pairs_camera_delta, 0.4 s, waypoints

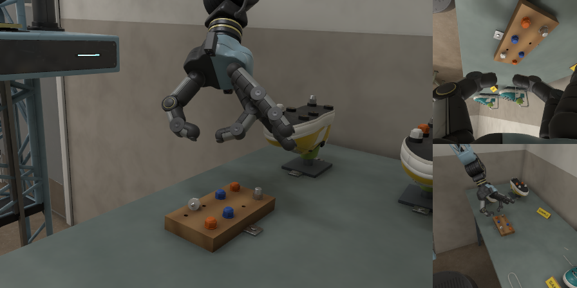R -15 -9 573, -16 94 -29, 96 7 -29, 26, tips 0 -26 158, 30 125 157, 0 24 160, -30 125 157. Camera 1083, 6 -95 -30

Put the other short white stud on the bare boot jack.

position x=-13 y=+78 z=-11 rotation rx=-4.6 ry=-1.4 rz=+1.2 grip=+1 thumb thumb_x=+0 thumb_y=+0 thumb_z=+1 index index_x=+0 index_y=-1 index_z=+0 middle middle_x=+0 middle_y=+0 middle_z=+0 ring ring_x=+0 ring_y=+0 ring_z=+0
